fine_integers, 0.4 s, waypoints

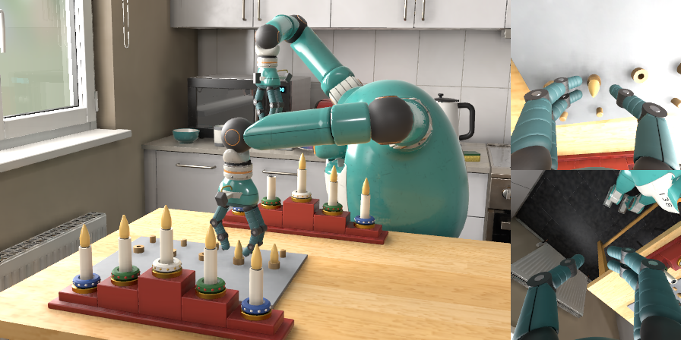R 299 -173 249, -1 -1 -100, -42 91 0, 34, tips 0 -26 146, 12 24 146, -12 25 147. L 457 402 48, 1 0 -100, 79 -61 0, 39, tips 0 29 145, 12 -28 147, -12 -28 146. Base. Camera 611 1651 467, -15 -97 -20, -99 15 1
29871,-17291,24935,6696,-30571,44,3376,0,-2607,14567,1152,2449,14625,-1151,2510,14655,45686,40171,4781,28152,13895,72,3933,0,2869,14527,1151,-2779,14659,-1152,-2769,14639,0,0,0

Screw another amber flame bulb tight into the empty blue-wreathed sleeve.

29863,-17298,24945,6696,-30574,41,3380,0,-2551,14557,1151,2461,14619,-1152,2522,14649,45665,40182,4020,28150,13899,73,2650,0,2228,14525,1152,-2002,14658,-1151,-2133,14638,-2,-10,1
